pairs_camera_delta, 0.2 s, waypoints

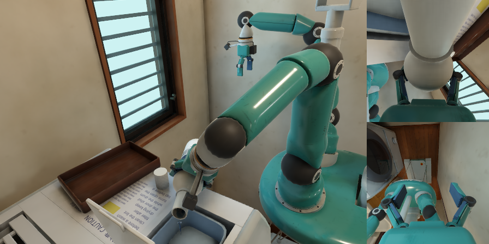R 293 -234 1125, 10 89 44, 60 -41 69, 96. L 12 144 606, -26 50 83, -89 -45 -1, 69. Camera 457, -10 -89 -44

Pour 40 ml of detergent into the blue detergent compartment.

R: position x=+1 y=+0 z=+0 rotation rx=+0.0 ry=+0.0 rz=+0.0 | L: position x=-2 y=-9 z=-11 rotation rx=-17.9 ry=+0.1 rz=+4.0 grip=-9
